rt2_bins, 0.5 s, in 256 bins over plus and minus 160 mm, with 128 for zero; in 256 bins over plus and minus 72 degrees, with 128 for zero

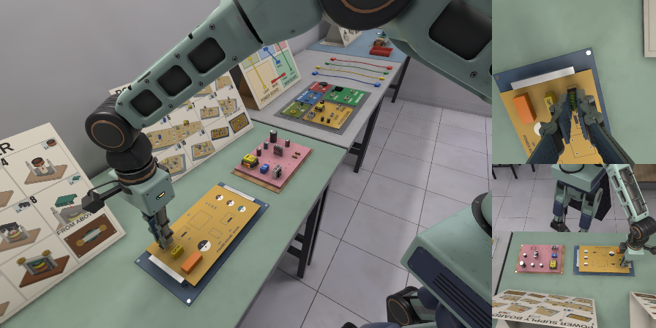R 380 520 61, 0 0 -100, 87 50 0, 10. Base. Camera -6 490 528, 71 -32 -63, -43 -90 -3

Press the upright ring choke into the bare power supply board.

0 128 128 119 128 128 128 255 128 128 128
